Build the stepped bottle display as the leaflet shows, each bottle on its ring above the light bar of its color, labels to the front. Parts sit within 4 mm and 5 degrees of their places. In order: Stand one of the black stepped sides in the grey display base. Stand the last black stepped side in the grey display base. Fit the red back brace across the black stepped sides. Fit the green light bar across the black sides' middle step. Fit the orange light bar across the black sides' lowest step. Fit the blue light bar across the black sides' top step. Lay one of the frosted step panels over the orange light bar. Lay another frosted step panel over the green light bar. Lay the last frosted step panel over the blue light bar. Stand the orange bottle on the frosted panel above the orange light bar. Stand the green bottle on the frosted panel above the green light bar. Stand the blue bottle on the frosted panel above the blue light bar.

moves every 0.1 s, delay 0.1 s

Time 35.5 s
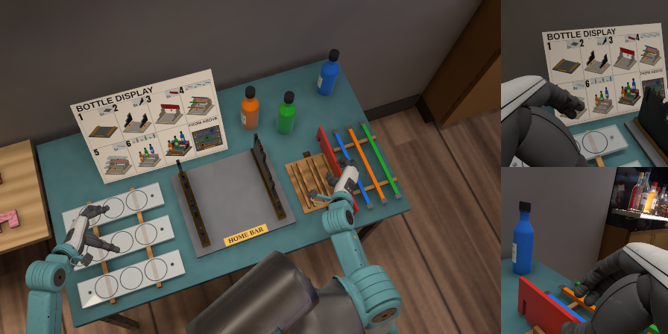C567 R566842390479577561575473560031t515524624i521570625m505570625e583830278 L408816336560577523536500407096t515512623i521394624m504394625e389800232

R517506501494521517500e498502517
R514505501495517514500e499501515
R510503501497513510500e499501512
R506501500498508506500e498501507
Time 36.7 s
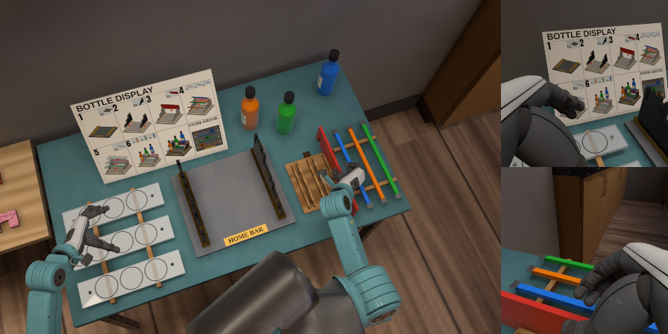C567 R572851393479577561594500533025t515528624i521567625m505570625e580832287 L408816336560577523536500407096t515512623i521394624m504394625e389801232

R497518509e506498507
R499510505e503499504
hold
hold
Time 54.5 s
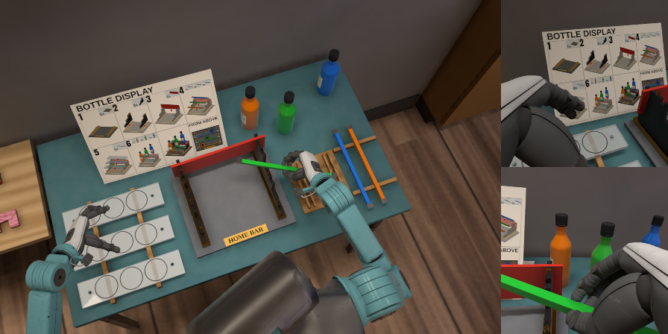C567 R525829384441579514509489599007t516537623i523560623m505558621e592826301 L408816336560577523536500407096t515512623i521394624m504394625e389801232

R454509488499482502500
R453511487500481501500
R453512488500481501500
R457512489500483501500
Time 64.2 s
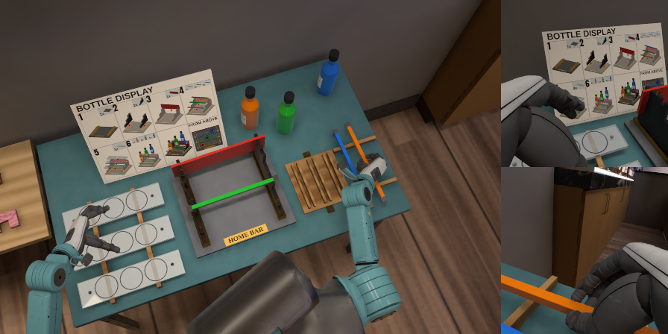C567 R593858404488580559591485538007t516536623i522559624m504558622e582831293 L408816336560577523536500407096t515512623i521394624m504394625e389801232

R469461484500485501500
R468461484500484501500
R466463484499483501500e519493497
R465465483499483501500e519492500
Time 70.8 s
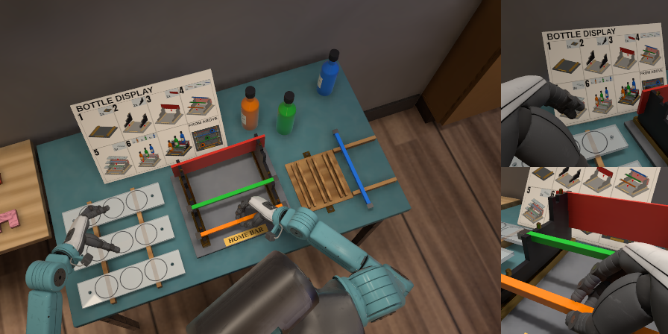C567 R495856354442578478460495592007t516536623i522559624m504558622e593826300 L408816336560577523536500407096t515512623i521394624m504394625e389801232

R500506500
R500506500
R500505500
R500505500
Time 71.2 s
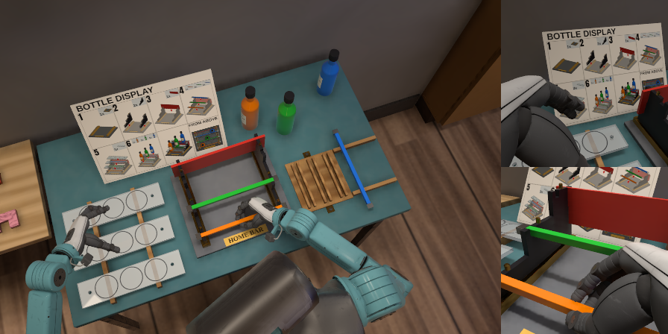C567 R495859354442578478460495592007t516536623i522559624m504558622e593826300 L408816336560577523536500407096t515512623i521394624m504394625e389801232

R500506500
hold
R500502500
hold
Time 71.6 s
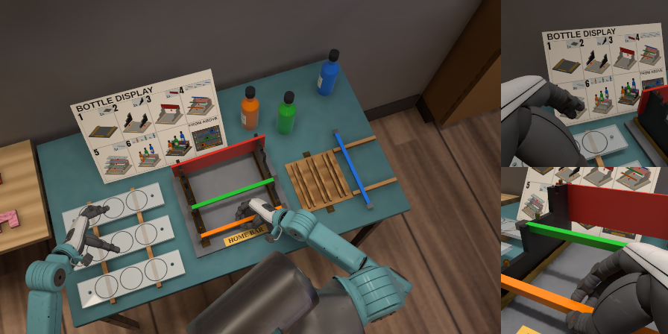C567 R495860354442578479460495592007t516536623i522559624m504558622e592827299 L408816336560577523536500407096t515512623i521394624m504394625e389801232

hold
Rt500507498i500496499m500497499
Rt500502500i500499500m500499500
Rt500499500i500501500m500501500
R500500500t500499500i500502500m500502500
R502493500t500498500i500502500m500502500
R504484501t500498500i500503500m500503500
R509476504500501499500t500498500i500502500
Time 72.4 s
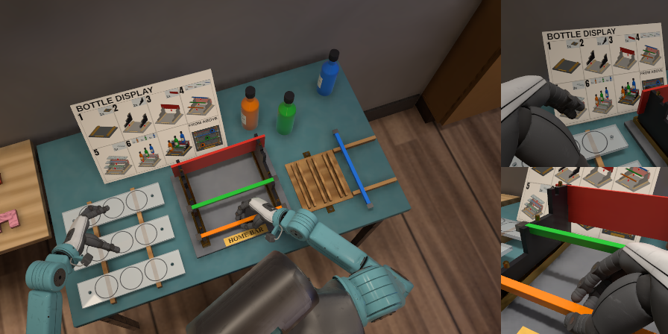C567 R496858354442578479460495592012t516534623i522561624m504560622e593826300 L408816336560577523536500407096t515512623i521394624m504394625e389801232

R514470506500504499500t500496500i499502500m500503501
R526474511500511498500t499495501i499503501m500504502
R538482516501519497500t499495501m500504503
R545487519501524496500i499503501m500503502
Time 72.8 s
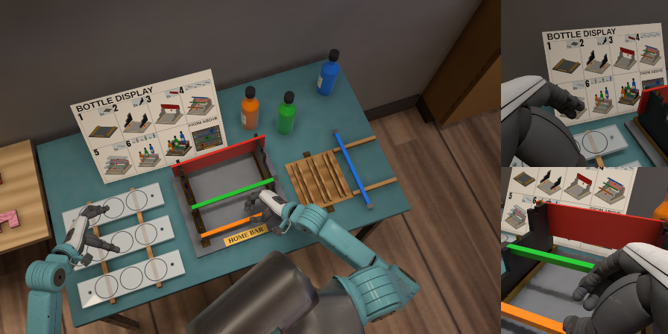C567 R504848358442580485471496596020t516529624i522564624m504564623e597825299 L408816336560577523536500407096t515512623i521394624m504394625e389801232

R547490521501526495500t500498500m500502501
R547493522502527494500
R547495522502527494500t500499500
R548497522502527495500
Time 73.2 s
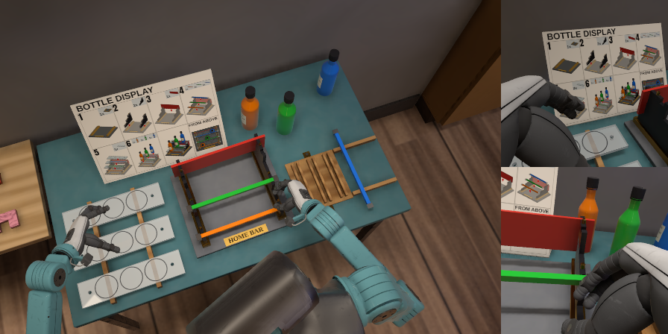C567 R524844368446584509508494600024t515527624i521566625m504567625e598825289 L408816336560577523536500407096t515512623i521394624m504394625e389801232

R548499522501527495500i500501500m500501500e488506489
R547501522501527494500e485506494
R545502522502527494500e483507498
R544505521502526495500
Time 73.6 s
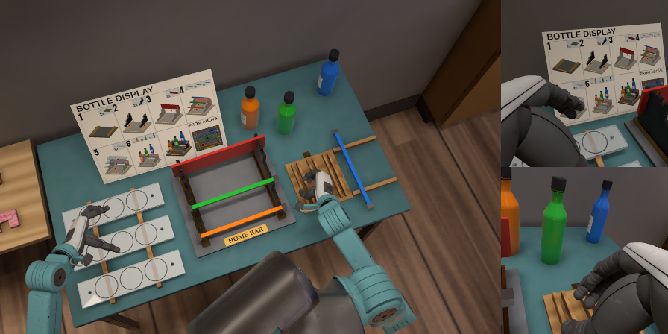C567 R545843378460587529544491589026t515526624i521567625m504567625e593827285 L408815336560577523536500407096t515512623i521394624m504394625e389801232

R542508521501525495500
R540509520501524495500
R538511519501523495500e483505511
R536514518501521495500e486504512
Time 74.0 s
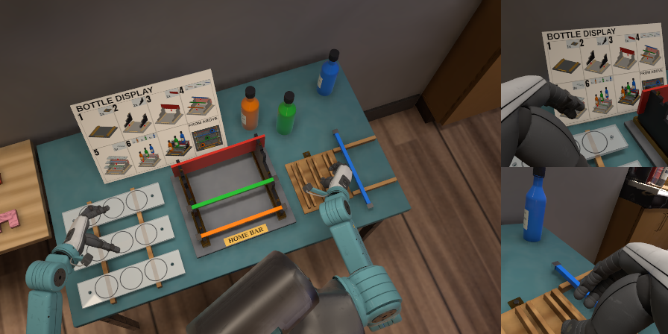C567 R565847388481588543575485565026t515526624i521567625m504568625e584831287 L408816336560577523536500407096t515512623i521394624m504394625e389801232

R534515517501520496500e486504514
R532515516501519496500e486503515
R529514515501517496500e488501516
R523512512501514497500e490500514
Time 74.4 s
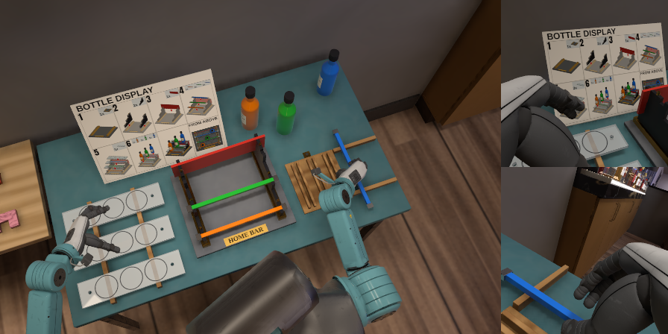C567 R579853396498588547588480542026t515526624i521567625m504568625e578832294 L408816336560577523536500407096t515512623i521394624m504394625e389800232

R516509509501510498500
R508504505501505498500
R503501501500502499500
hold
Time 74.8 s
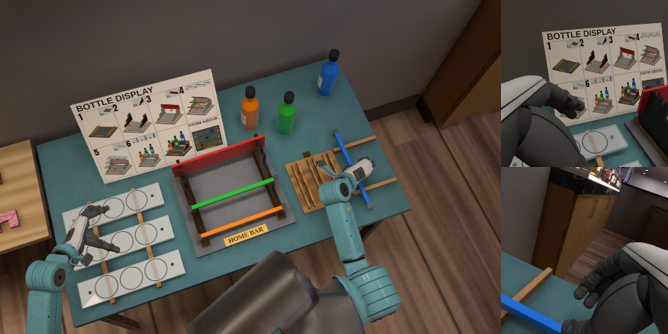C567 R584855398505588548592477533026t515526624i521567625m504568625e576832296 L408816336560577523536500407096t515512623i521394624m504394625e389800232

R500500500
R500501501
R500507502e506499502
R500514504e507499502
R501521505
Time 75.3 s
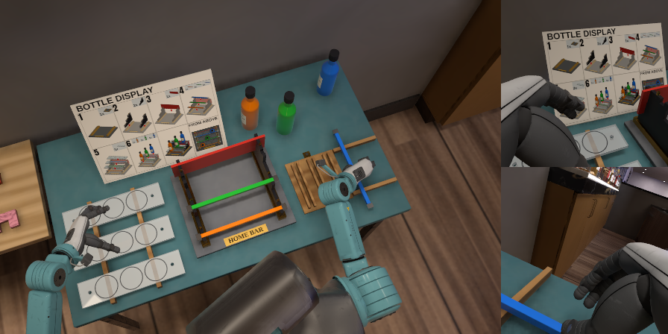C567 R584857399505588547592477533026t515526624i521567625m504568625e577832297 L408816336560577523536500407096t515512623i521394624m504394625e389801232

R501525507501500501500
R500523506
R500517505
R500509502
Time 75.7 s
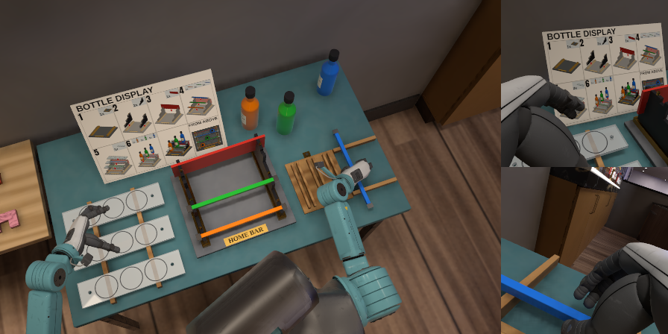C567 R584866401504588548592478533026t515526624i521567625m504568625e577831298 L408816336560577523536500407096t515512623i521394624m504394625e389801232

hold
R500501500
hold
hold
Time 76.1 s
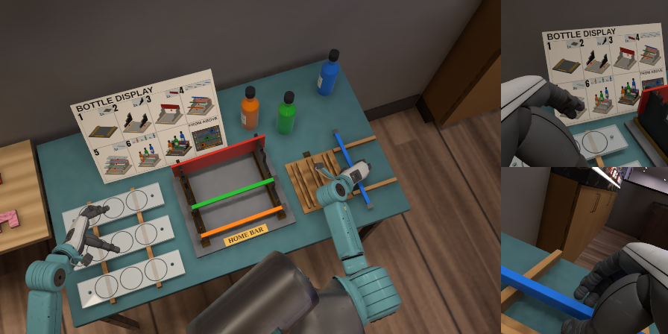C567 R584869402504588548592478533026t515526624i521567625m504568625e576831299 L408816336560577523536500407096t515512623i521394624m504394625e389801232

Rt500505500i501497500m500497500
Rt501509499i501493499m500494498
Rt501511498m500494498
Rt501511497i500493498m500494497
Rt501511497i500494498m500494497
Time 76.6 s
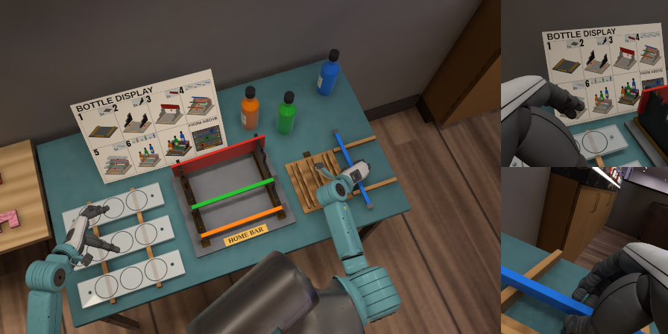C567 R584869402504588548592478533014t516534624i522562624m504563623e576831299 L408816336560577523536500407096t515512623i521394624m504394625e389801232

Rt501511497i500494498m501494497
Rt501511496i500494498m501494497
Rt500511496i500494498
hold
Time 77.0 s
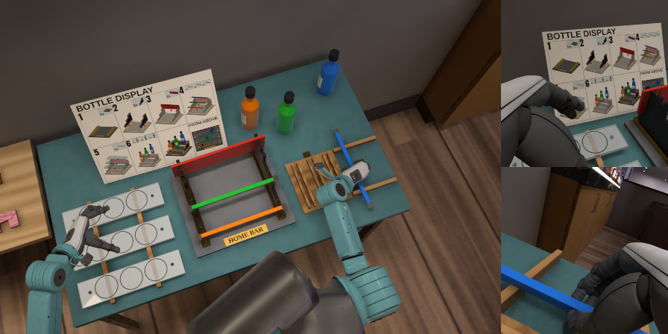C567 R584869402504588548592478533008t516537623i522560624m504560622e576831299 L408816336560577523536500407096t515512623i521394624m504394625e389801232

hold
R499492500
R498483500500499500500
R492473499500496500500
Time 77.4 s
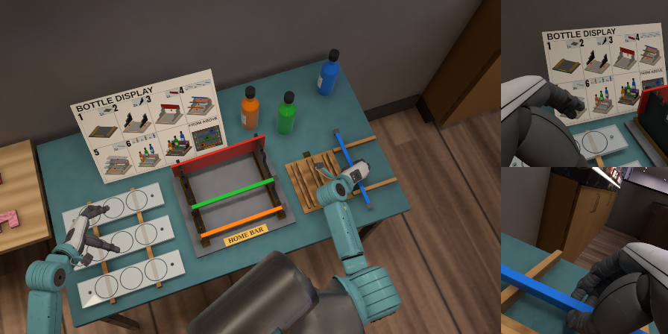C567 R584866402504588548592478533007t516537623i523560624m505559622e577831299 L408816336560577523536500407096t515512623i521394624m504394625e389801232

R486467498500493500500e508499498
R477462498500489501500e509498500
R472459497499486501500e507498502
R469458497499485501500e505498505
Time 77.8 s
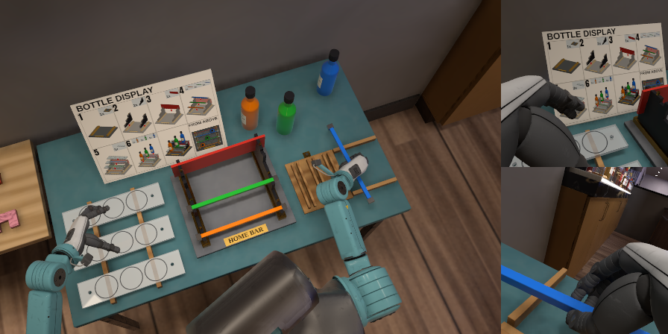C567 R578854401499587548588478542007t516537623i523560624m505559622e579831298 L408816336560577523536500407096t515512623i521394624m504394625e389801232

R468458497500485501500e503498509
R466460497500484500500e502497512
R465462497499483501500e501496515
R463467497499482501500e499496516
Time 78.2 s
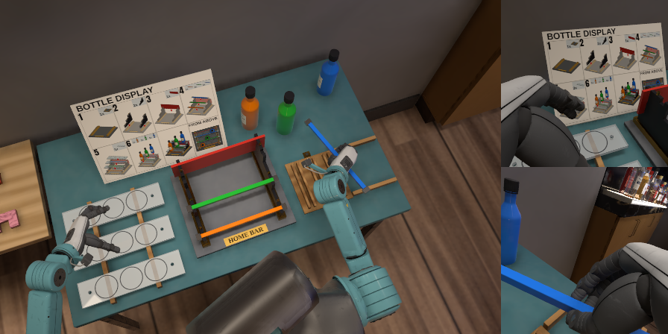C567 R564836400488588546577479560007t516537623i523560624m505559622e580830302 L408816336560577523536500407096t515512623i521394624m504394625e389801232

R462472497500482501500e498496516
R461479497500482501500e497497515
R461485497499482501500e497497514
R461491497499482501500
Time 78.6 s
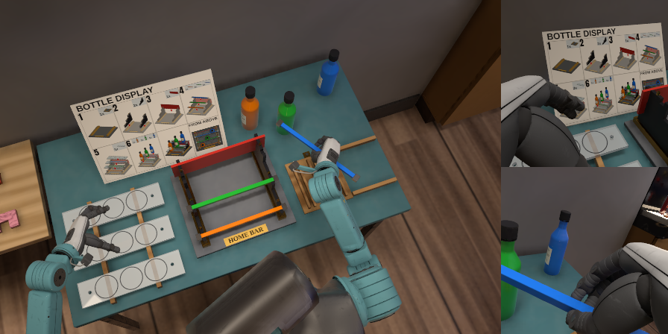C567 R547824398475588541559480579007t516537623i523560624m505559622e579829308 L408816336560577523536500407096t515512623i521394624m504394625e389801232

R460494497500481501500
R460498497500481501500
R461499498499482501500
R461501498499482502500
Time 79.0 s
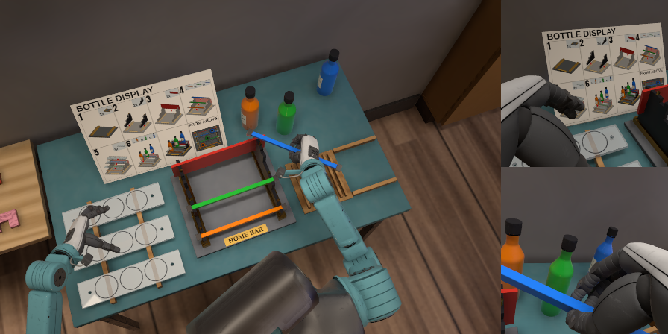C567 R528822396464588530532481593007t516537623i523560624m505559622e576827314 L408816336560577523536500407096t515512623i521394624m504394625e389801232

R460501497499481502500
R460502497500481501500
R460502497500482501500
R460503498500482501500
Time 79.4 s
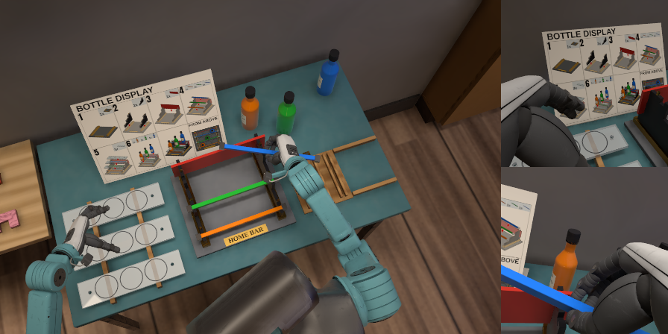C567 R513822394456588520509483598007t516537623i523560624m505559622e574826317 L408816336560577523536500407096t515512623i521394624m504394625e389801232

R461504498499482501500e493493515
R461506497499481501500
R461506497500482501500
R463506498500483501500
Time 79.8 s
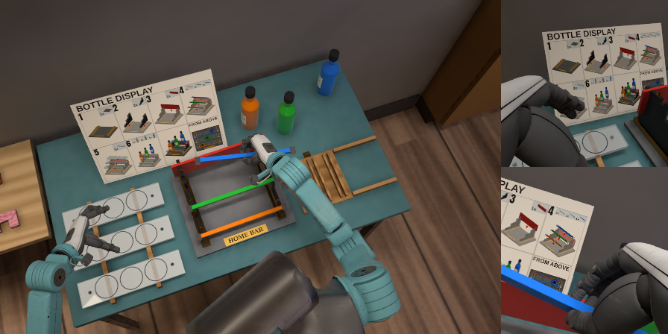C567 R496824392452588506483484597007t516537623i523560624m505559622e570824323 L408816336560577523536500407096t515512623i521394624m504394625e389800232

R468507498499486501500
R480510499499491501500
R490513500500495501500
R497509500
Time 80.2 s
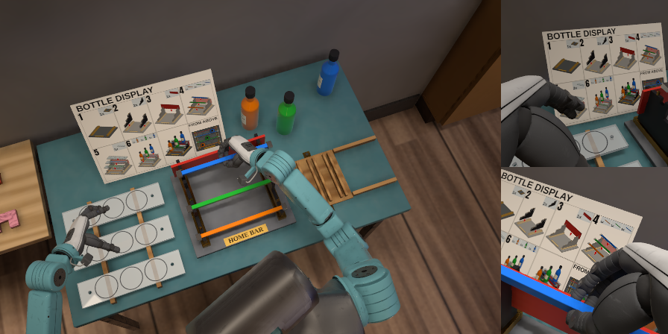C567 R482827391451587496464484592007t516537623i523560624m505559622e565821328 L408816336560577523536500407096t515512623i521394624m504394625e389801232

R499504499
hold
R500500500
hold
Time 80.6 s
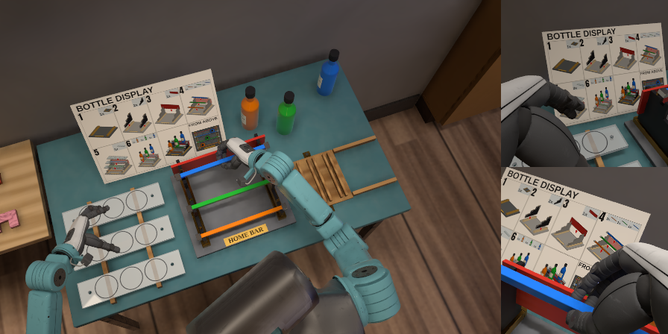C567 R481830391450587495462484591007t516537623i523560624m505559622e565822327 L408816336560577523536500407096t515512623i521394624m504394625e389801232

R500500501499500499500
R500500501498501499500
R500500500497501498500
R500501500497501498500
R500501501497501498500
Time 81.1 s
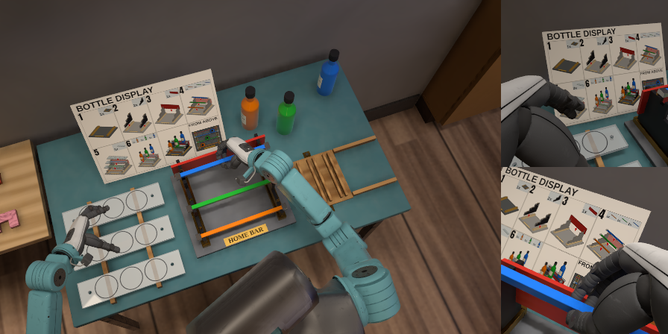C567 R481830391452587493463487592007t516537623i523560624m505559622e564821328 L408816336560577523536500407096t515512623i521394624m504394625e389801232

R500501501497501498500
R500502500
R500504500
R500506500
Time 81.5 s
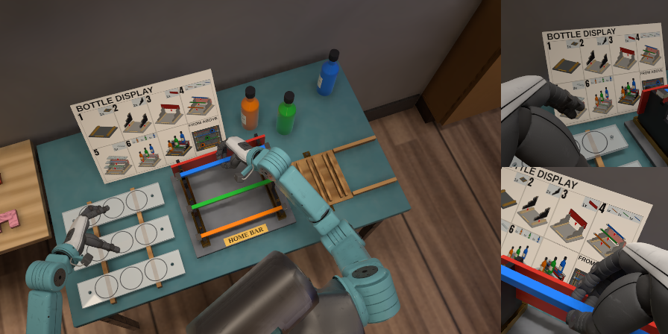C567 R481831391454588490464491593007t516537623i523560624m505559622e563821329 L408816336560577523536500407096t515512623i521394624m504394625e389801232

R500506500
R500506500
R500506500
R500506500
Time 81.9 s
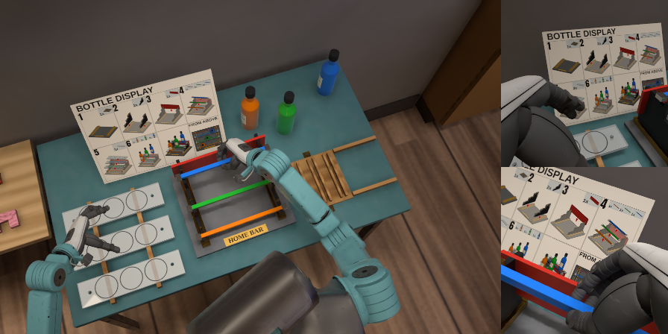C567 R481833391454588490464491593007t516537623i523560624m505559622e563821328 L408816336560577523536500407096t515512623i521394624m504394625e389801232

R500505500
R501505500
R501506500
R500506500
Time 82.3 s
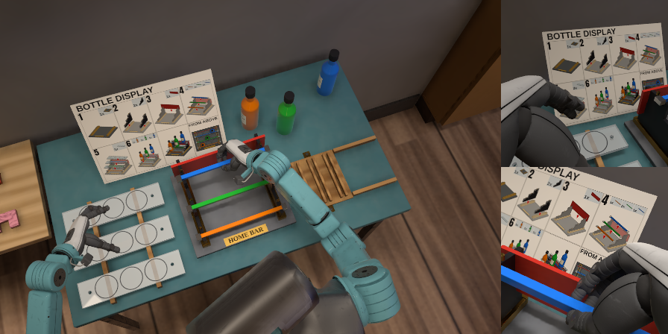C567 R482836391454588490464491593007t516537623i523560624m505559621e563822327 L408816336560577523536500407096t515512623i521394624m504394625e389801232

R500506500
R500504500
R500502500
hold
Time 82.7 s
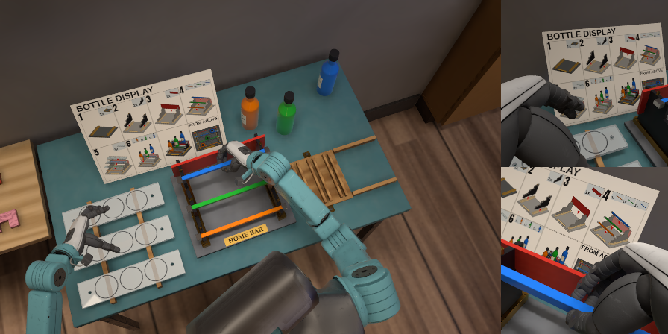C567 R481838391454588490464491593007t516537623i523560624m505559621e564822326 L408816336560577523536500407096t515512623i521394624m504394625e389801232

hold
Lt502489501i501490495m500484496
Lt503481503i502491496m500482495
Lt504477502i502491496m500484495
Lt503476500i501492496m500489496
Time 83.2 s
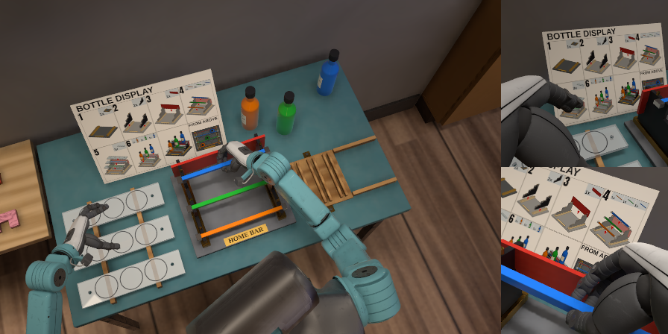C567 R482838391454588490464491593007t516537623i523560624m505559621e564822326 L408816336560577523536500407096t517499625i522389622m504379622e389801232

Li501492496m500492498
Li501492496
Li501492495m500497499
Li501492495
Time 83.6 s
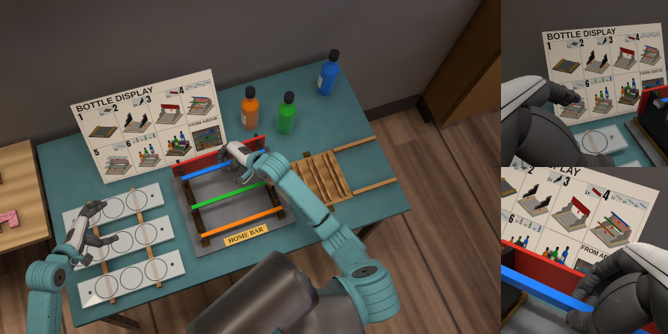C567 R482838391454588490464491593007t516537623i523560624m505559621e564822326 L408816336560577523536500407090t520479625i524380618m504369619e389801232

Lt500499500i500492495
hold
Li500495496
hold
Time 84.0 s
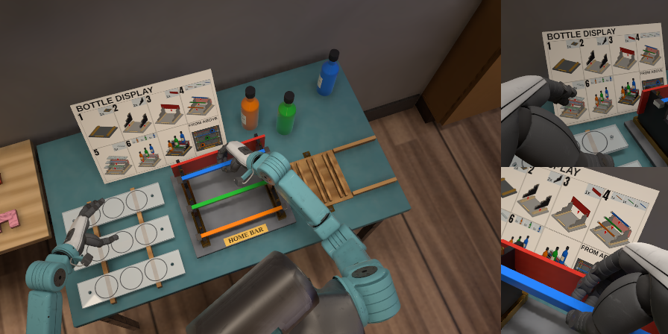C567 R482838391454588490464491593007t516537623i523560624m505559621e564822326 L408816336560577523536500407093t520479625i524373613m504369618e389801232

Rt500508497i499496498m500496498 L500501499
Rt500503499i500499499m500499499 L500504495500501500500
Rt500499500i500501500m500501500 L501509489501502500500
L501516481501503500500
